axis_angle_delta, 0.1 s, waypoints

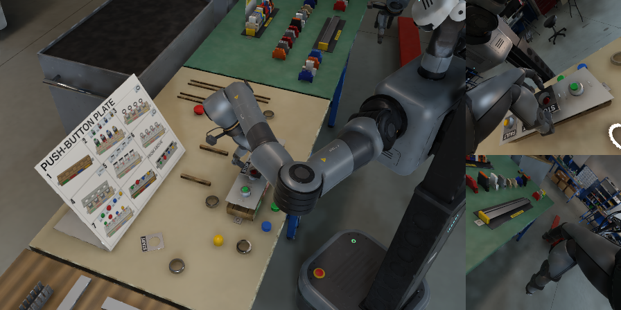R 442 -430 153, 0 0 -100, 58 -82 0, 96, tips 17 -13 122, 29 106 123, 6 107 125, -18 107 121. L 292 391 87, 1 0 -100, 84 55 1, 33, tips 17 -13 110, 27 -80 110, 6 -45 64, -14 -42 57. Base. Camera -302 1004 991, 53 -47 -71, -67 -74 0

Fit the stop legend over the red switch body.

right position: 0.1 0.0 0.0; rotation: -0.12 0.15 0.98 0.2
left position: 0.0 0.0 0.0; rotation: 0.00 0.21 0.98 0.5; gripper: 1.8; thumb: 0.3 -0.8 -0.2; index: -0.1 0.9 -0.2; middle: 0.0 0.0 0.0; ring: 0.0 -0.1 0.0
base: 0.0 0.0 0.0
